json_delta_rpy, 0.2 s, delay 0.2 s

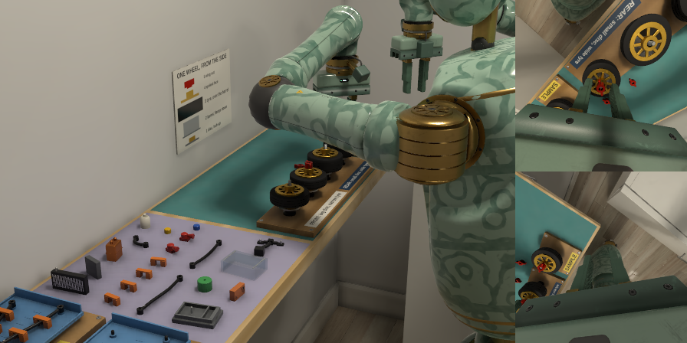R 402 -349 130, 0 0 -100, -56 -83 0, 29. L 446 -83 95, -2 0 -100, 72 70 -1, 30. Camera -271 1196 558, 55 -75 -36, -81 -59 -1

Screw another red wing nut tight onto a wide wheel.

{"right": {"position": {"x": 0.1, "y": 0.0, "z": 0.0}}, "left": {"position": {"x": 6.7, "y": -12.5, "z": 0.3}, "rotation": {"roll": 0.1, "pitch": -0.4, "yaw": 6.7}}}
